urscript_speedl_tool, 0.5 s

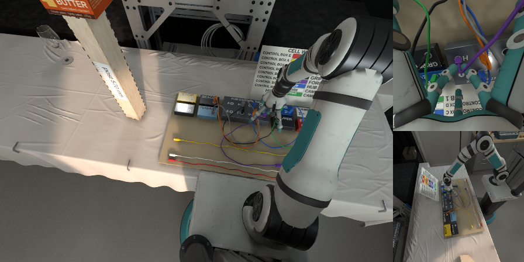R 359 760 514, 0 100 0, -29 0 96, 128, tips 0 -118 127, 112 -37 129, 8 9 149, -51 70 146, -8 -3 147. Base. Camera 870, 0 88 47, 100 0 0

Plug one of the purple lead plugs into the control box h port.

speedl(in_tool([-0.001, 0.004, 0.025, 0.00, 0.00, 0.00]), a=5)
rq_move(57)
set_thumb([0.000, 0.000, 0.000])
set_index([0.000, 0.000, 0.000])
set_middle([-0.002, -0.006, -0.007])
set_ring([0.000, 0.000, 0.000])
set_little([-0.007, -0.009, 0.003])
set_base([0.000, 0.000, 0.000])
